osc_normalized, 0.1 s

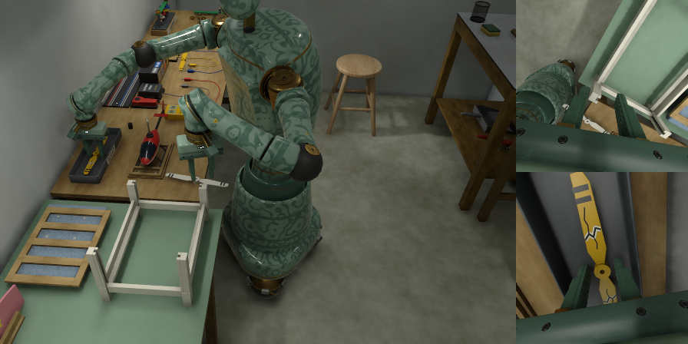R 655 -124 780, -1 1 -100, 89 -46 -1, 34. L 418 362 983, 0 1 -100, 98 -18 0, 38. Base. Camera 681 1242 1768, -33 -68 -65, -91 42 2

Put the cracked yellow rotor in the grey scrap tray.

[0.000, -0.002, -0.003, 0.000, 0.000, 0.000, 0.38, 0.000, 0.000, 0.000, 0.000, 0.000, 0.000, 0.32, 0.000, 0.000, 0.000]
